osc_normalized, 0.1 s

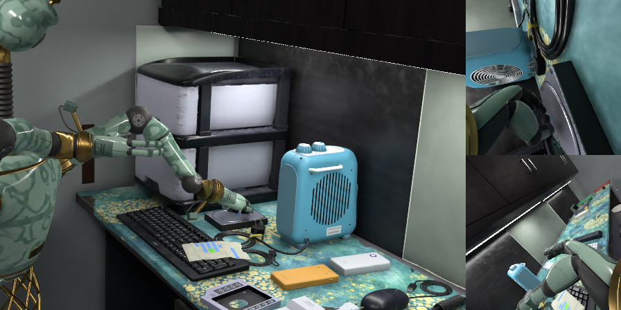R 354 57 301, 41 91 -4, 91 -41 -8, 81, tips 13 -10 103, 18 89 104, 3 90 105. L 500 449 27, 6 80 -59, -100 3 -5, 0, tips 15 -31 90, 15 -49 92, 5 -36 61. Camera 828 -1213 630, -20 95 -25, 97 22 5

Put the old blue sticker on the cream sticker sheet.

[-0.007, -0.003, 0.002, 0.000, 0.000, 0.000, -1.00, 0.000, 0.000, 0.000, 0.000, 0.000, 0.000, 0.000, 0.000, 0.000, -0.028, -0.008, 0.016, 0.001, 0.000, -0.007, 0.74, 0.000, 0.000, 0.000, 0.000, 0.000, 0.000, 0.000, 0.000, 0.000]
